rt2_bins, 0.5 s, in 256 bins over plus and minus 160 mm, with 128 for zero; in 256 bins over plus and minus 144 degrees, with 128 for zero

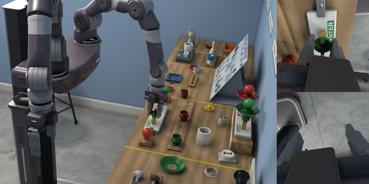R 189 -523 1067, 0 0 -100, 0 -100 0, 94. L 428 75 876, -1 0 -100, -97 25 1, 36. Base. Camera 690 -1415 1792, -20 86 -47, 97 25 5

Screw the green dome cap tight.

0 128 128 128 128 128 128 0 128 128 128 128 128 80 166 128 128 128
